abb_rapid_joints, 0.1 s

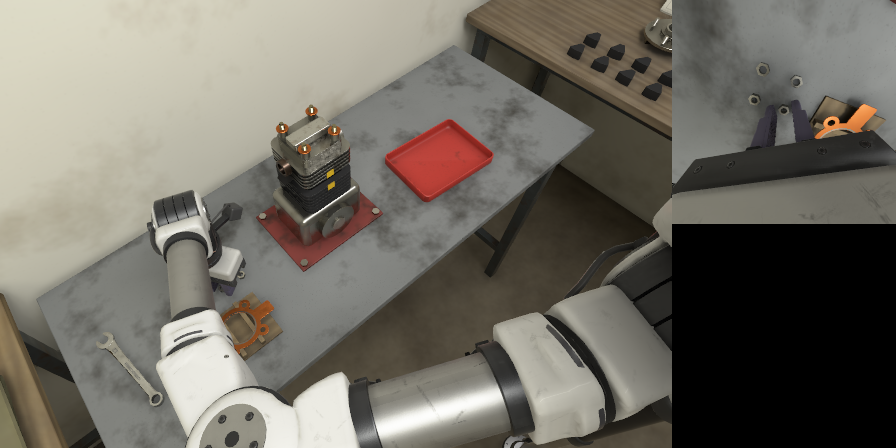R joints -72 81 106 88 99 73 37, 724 250 732, 1 0 -100, -83 -56 -1, 22. Torso joints 646. Base. Camera 305 287 1458, 45 -32 -84, -63 -77 -4
MoveAbsJ [-71.5,81.4,106.3,87.6,98.8,73.0,37.1], vmax, fine, tool0;
g_MoveTo 22.1;
Set_torso [645.7];
Set_base [0.0,0.0,0.0];

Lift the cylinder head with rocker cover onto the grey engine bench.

MoveAbsJ [-71.7,81.9,105.9,88.1,98.4,73.4,37.2], vmax, fine, tool0;
Set_base [-0.1,0.2,0.0];
